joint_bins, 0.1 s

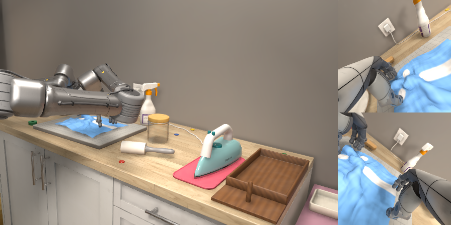R joints 74 31 -57 89 -136 86 -116, 679 11 62, 1 0 -100, 100 3 1, 58, tips 13 14 134, 25 88 135, 6 88 135, -11 88 131. L joints 55 49 -50 105 40 -83 64, 728 222 62, 1 0 -100, -100 -8 -1, 57, tips 13 -14 134, 25 -88 136, 6 -88 135, -11 -88 131. Torso joints 712. Base. Camera -235 -995 471, 79 56 -25, 59 -81 5

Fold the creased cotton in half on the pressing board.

127 127 127 127 127 127 129 143 128 128 128 128 128 128 128 128 128 128 128 128 127 127 127 126 126 129 128 141 128 128 128 128 128 128 128 128 128 128 128 128 128 128 128 128
